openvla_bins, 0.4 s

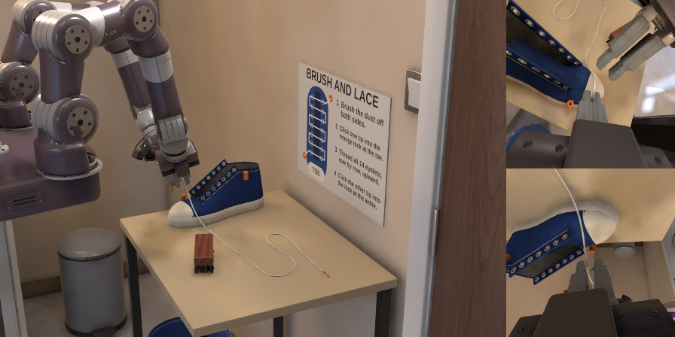R -182 28 1824, 2 55 84, -92 34 -20, 14. L -206 28 1883, 40 85 -35, -75 8 -66, 2. Base. Camera 782, -1 -94 -35

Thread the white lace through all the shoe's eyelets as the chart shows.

137 161 129 158 123 183 39 138 130 134 135 153 118 0 128 128 128
